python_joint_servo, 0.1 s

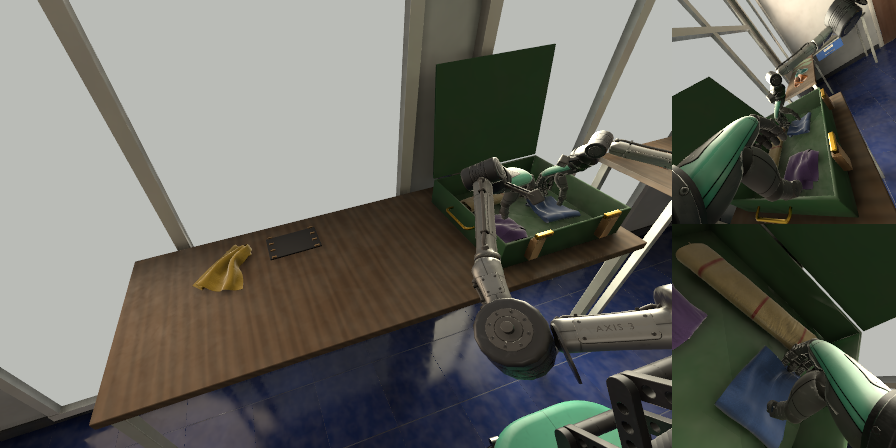R joints 60 22 -56 64 43 -71 28, 618 -132 45, -22 -2 -98, 97 10 -22, 55, tips 15 11 124, 21 81 125, 4 82 125, -12 82 121, -27 84 109. L joints 36 55 -28 105 102 -63 -44, 476 162 198, 11 -32 -94, -33 88 -34, 65, tips 15 -6 124, 21 -87 125, 4 -87 125, -12 -87 122, -28 -90 109. Torso joints 324. Base. Camera -30 735 700, 76 -16 -63, -27 -96 -8
right.servo_j([1.052, 0.381, -0.984, 1.117, 0.754, -1.242, 0.486])
right.gripper.move(0.055)
right.move_thumb(0.015, 0.011, 0.124)
right.move_index(0.021, 0.081, 0.125)
right.move_middle(0.004, 0.082, 0.125)
right.move_ring(-0.012, 0.082, 0.121)
right.move_little(-0.027, 0.084, 0.109)
left.servo_j([0.635, 0.966, -0.481, 1.832, 1.784, -1.107, -0.766])
left.gripper.move(0.065)
left.move_thumb(0.015, -0.006, 0.124)
left.move_index(0.021, -0.087, 0.125)
left.move_middle(0.004, -0.087, 0.125)
left.move_ring(-0.012, -0.087, 0.122)
left.move_little(-0.028, -0.090, 0.109)
torso.move(0.324)
base.move(0.000, 0.000, 0.000)

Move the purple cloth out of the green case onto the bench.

right.servo_j([1.051, 0.384, -0.984, 1.124, 0.750, -1.237, 0.490])
right.gripper.move(0.056)
right.move_index(0.021, 0.082, 0.126)
right.move_little(-0.028, 0.084, 0.109)
left.gripper.move(0.066)
left.move_ring(-0.012, -0.088, 0.122)
left.move_little(-0.028, -0.089, 0.109)
